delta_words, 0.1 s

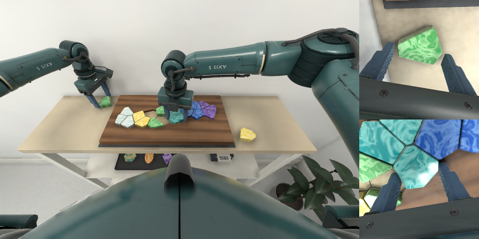R -12 383 333, 0 100 0, 98 0 -21, 57. L -349 397 453, -1 100 0, -25 0 -97, 71. Base. Head 0 50. Camera 423, 0 77 64, 100 0 0

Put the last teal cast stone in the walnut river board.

R down 1 open 10 L tipaway 0 close 16 B500500500
